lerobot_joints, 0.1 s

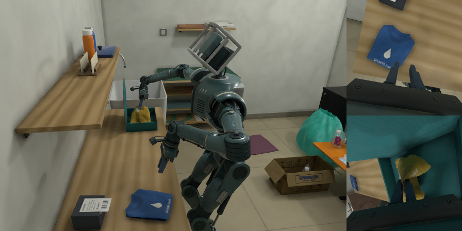R joints 78 82 -96 69 -49 71 -21, 432 -516 113, 23 51 -83, -1 -85 -53, 8. L joints 110 81 -118 140 -113 72 -118, 357 288 158, 34 0 -94, -1 -100 0, 28. Torso joints 408. Base. Camera 438 1266 866, -13 -90 -42, -99 14 0
{"right_j1.pos": 78.5, "right_j2.pos": 82.2, "right_j3.pos": -95.8, "right_j4.pos": 68.8, "right_j5.pos": -49.2, "right_j6.pos": 70.8, "right_j7.pos": -21.2, "right_grip.pos": 7, "left_j1.pos": 109.7, "left_j2.pos": 80.9, "left_j3.pos": -118.3, "left_j4.pos": 140.1, "left_j5.pos": -112.5, "left_j6.pos": 72.1, "left_j7.pos": -117.8, "left_grip.pos": 25, "t1.pos": 408.4, "forward.pos": 0.0, "left.pos": 0.0, "turn_left.pos": 0.0}

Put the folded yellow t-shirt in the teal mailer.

{"right_j1.pos": 77.5, "right_j2.pos": 81.3, "right_j3.pos": -96.2, "right_j4.pos": 67.2, "right_j5.pos": -50.2, "right_j6.pos": 69.8, "right_j7.pos": -22.9, "right_grip.pos": 7, "left_j1.pos": 109.7, "left_j2.pos": 80.9, "left_j3.pos": -118.3, "left_j4.pos": 140.1, "left_j5.pos": -112.5, "left_j6.pos": 72.1, "left_j7.pos": -117.9, "left_grip.pos": 25, "t1.pos": 408.4, "forward.pos": -0.1, "left.pos": 0.0, "turn_left.pos": 0.0}
